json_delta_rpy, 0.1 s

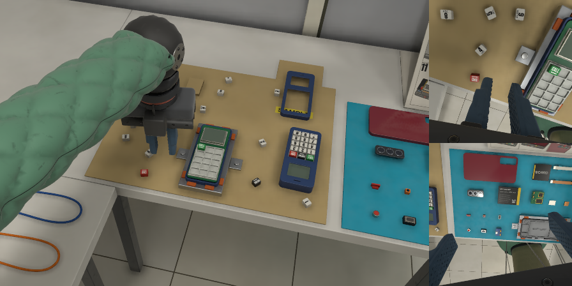R 592 82 1110, 0 0 -100, 0 -100 0, 110. L 587 584 866, 0 -1 -100, -14 -99 1, 21. Base. Camera 98 546 1458, 64 -7 -77, -8 -100 2

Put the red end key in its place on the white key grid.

{"right": {"position": {"x": 0.3, "y": -0.4, "z": -0.1}}, "left": {"position": {"x": -2.4, "y": 7.7, "z": -3.1}, "rotation": {"roll": 0.1, "pitch": -0.2, "yaw": 1.2}}}
